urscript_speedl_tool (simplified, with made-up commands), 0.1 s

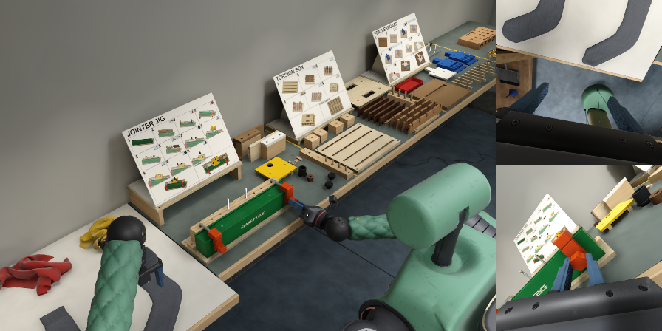R 140 1213 1472, -70 -3 72, 59 54 60, 26. L -301 991 846, 0 100 0, 72 0 70, 110. Base. Camera 1264, -2 58 82, 100 3 0

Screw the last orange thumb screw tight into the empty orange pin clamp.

right: speedl(in_tool([0.000, 0.000, 0.000, 0.00, 0.00, 0.00]), a=5)
right: rq_move(228)
left: speedl(in_tool([0.000, 0.000, 0.000, 0.00, 0.00, 0.00]), a=5)
left: rq_move(0)
set_base([0.000, 0.000, 0.00])
